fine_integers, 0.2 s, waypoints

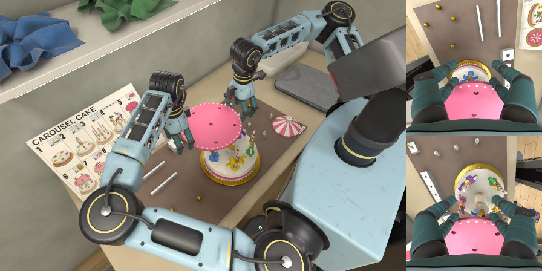R 384 -139 1114, 0 0 -100, -95 31 0, 60, tips 18 -38 131, 19 38 131, -19 38 131, -19 -39 131. L 458 92 1114, 0 2 -100, 95 -31 0, 59, tips 19 38 131, 19 -37 131, -19 -38 131, -19 38 131. Base. Camera 108 334 1664, 43 -44 -79, -76 -65 -6
38421,-13942,111423,-18468,25383,-54,5969,1848,-3822,13095,1857,3768,13083,-1857,3799,13083,-1857,-3872,13118,45822,9239,111440,-25288,-18438,-182,5899,1857,3773,13113,1857,-3746,13109,-1857,-3830,13116,-1857,3819,13116,0,0,0

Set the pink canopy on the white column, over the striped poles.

35730,-17809,111405,-18546,25374,25,6014,1848,-3840,13096,1857,3801,13085,-1857,3712,13068,-1857,-3765,13019,42741,4530,111495,-25378,-18484,51,5940,1857,3775,13105,1857,-3778,13111,-1857,-3754,13111,-1857,3779,13111,2,14,-3
